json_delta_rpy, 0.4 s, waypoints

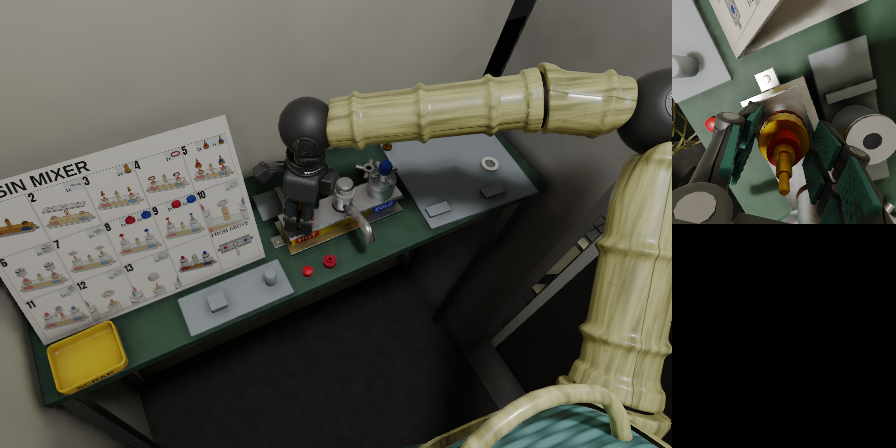R 636 6 74, 0 1 -100, 88 -47 0, 51. Base. Camera 147 155 832, 50 -22 -84, -29 -95 8

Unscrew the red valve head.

{"arm": {"position": {"x": 0.2, "y": 0.0, "z": 0.5}, "rotation": {"roll": -0.2, "pitch": 0.4, "yaw": -49.5}}, "base": {"forward": -0.1, "left": 0.0, "turn_left": 0.0}}
